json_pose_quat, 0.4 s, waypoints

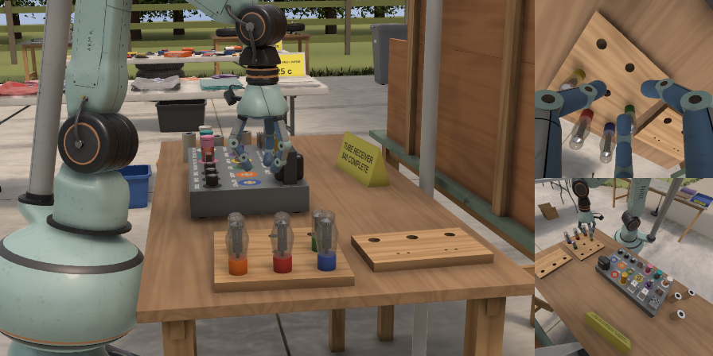R 200 -233 164, 0 1 -100, 96 -28 0, 43, tips 0 -30 146, 26 15 147, -25 14 147. Base. Camera -421 -1279 459, 50 83 -26, 85 -52 -2
{"arm": {"position": [0.200, -0.233, 0.164], "rotation": [0.005, -0.800, -0.600, -0.002], "gripper": 0.043, "thumb": [0.000, -0.030, 0.146], "index": [0.026, 0.015, 0.147], "middle": [-0.025, 0.014, 0.147]}, "base": [0.000, 0.000, 0.000]}

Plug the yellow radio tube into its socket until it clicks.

{"arm": {"position": [0.116, -0.280, 0.138], "rotation": [0.005, -0.826, -0.564, -0.002], "middle": [-0.025, 0.015, 0.147]}}
